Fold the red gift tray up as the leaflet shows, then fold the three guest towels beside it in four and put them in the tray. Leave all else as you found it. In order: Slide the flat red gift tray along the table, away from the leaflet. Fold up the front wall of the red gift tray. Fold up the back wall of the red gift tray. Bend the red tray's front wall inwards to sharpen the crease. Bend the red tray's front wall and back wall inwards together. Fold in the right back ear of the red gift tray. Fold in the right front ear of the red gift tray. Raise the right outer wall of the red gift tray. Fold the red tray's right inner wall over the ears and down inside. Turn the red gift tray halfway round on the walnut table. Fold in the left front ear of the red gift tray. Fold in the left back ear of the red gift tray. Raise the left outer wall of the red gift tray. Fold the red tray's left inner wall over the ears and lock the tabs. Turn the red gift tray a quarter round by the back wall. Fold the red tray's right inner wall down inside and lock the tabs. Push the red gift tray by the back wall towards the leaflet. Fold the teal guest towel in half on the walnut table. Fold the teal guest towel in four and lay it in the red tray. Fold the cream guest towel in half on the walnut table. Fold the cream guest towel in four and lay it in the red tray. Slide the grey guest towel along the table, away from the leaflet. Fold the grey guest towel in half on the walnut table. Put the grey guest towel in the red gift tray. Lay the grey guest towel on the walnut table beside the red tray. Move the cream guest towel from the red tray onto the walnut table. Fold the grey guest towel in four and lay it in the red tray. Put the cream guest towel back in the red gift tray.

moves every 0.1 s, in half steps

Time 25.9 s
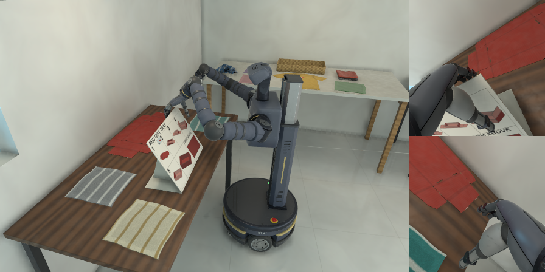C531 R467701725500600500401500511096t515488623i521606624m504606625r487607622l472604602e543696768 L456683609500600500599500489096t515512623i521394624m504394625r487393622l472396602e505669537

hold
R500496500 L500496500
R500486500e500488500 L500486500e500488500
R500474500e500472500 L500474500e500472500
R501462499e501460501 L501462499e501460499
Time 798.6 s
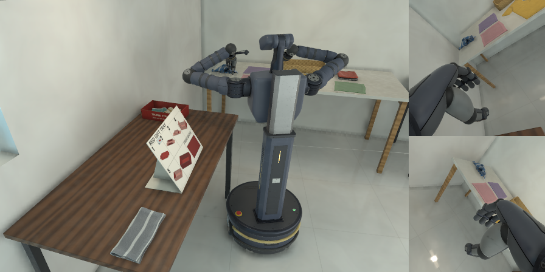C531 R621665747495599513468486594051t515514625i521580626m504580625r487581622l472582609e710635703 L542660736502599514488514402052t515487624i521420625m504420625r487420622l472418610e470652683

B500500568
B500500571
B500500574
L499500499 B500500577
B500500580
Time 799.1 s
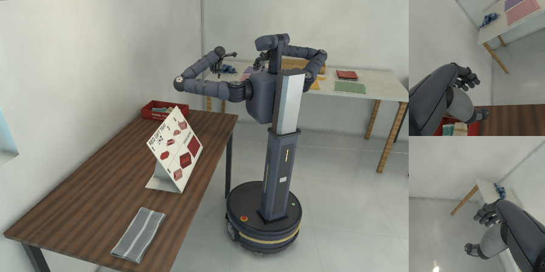C531 R588665750492599511444486582051t515514625i521580626m504580625r487581622l472582609e686635731 L515660718498599514515514402052t515487624i521420625m504420625r487420622l472418610e459652647

B500500582
B500500584
B500500585
B500500586
B500500587
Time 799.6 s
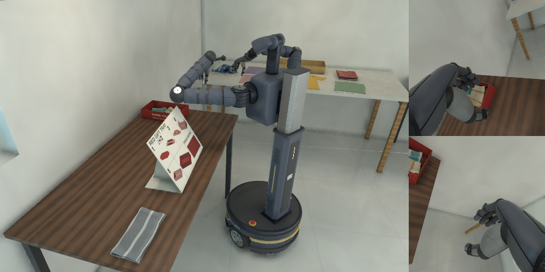C531 R550665741489599508421486560051t515514625i521580626m504580625r487581622l472582609e649635753 L491660688494599512544514411052t515487624i521420625m504420625r487420622l472418610e459652603

B500500588
B500500588
R499498499 B500500587
B500500586
B500500586
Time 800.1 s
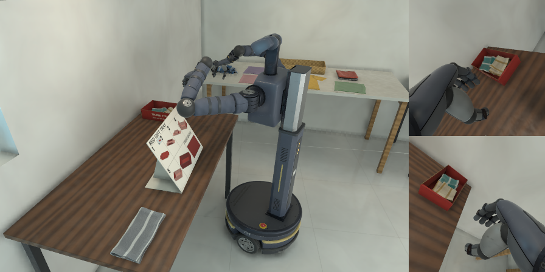C531 R516665720487599504406486532051t515514625i521580626m504580625r487581622l472582609e605635763 L476660651490599510570514430052t515487624i521420625m504420625r487420622l472418610e474652561

B500500584
B500500582
B500500580
R501500501 B500500577
B500500574
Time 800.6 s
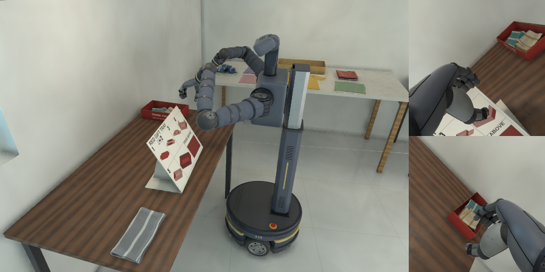C531 R491665692486599500401486502051t515514625i521580626m504580625r487581622l472582609e564635760 L475660614488599506588514455052t515487624i521420625m504420625r487420622l472418610e500652527

B500500571
B500500567
B500500563
R501500501 B500500559
B500500555
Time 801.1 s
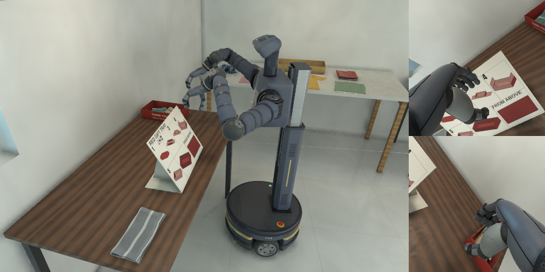C531 R479665664486599497403486478051t515514625i521580626m504580625r487581622l472582609e532635748 L482660584487599503596514478052t515487624i521420625m504420625r487420622l472418610e527652506

B500500550
L500500503 B500500546
B500500541
B500500535
R501500501 B500500529
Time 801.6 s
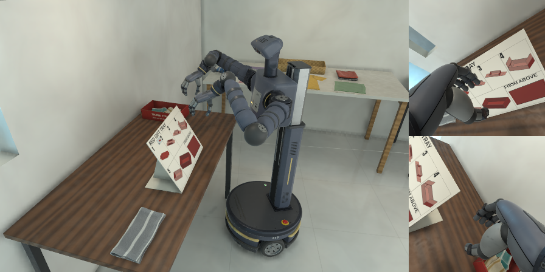C531 R474665644487599495408486462051t515514625i521580626m504580625r487581622l472582609e513635736 L490660566486599501599514494052t515487624i521420625m504420625r487420622l472418610e547652496

B500500524
B500500519
B500500514
R500500503 L499498501 B500500508
hold
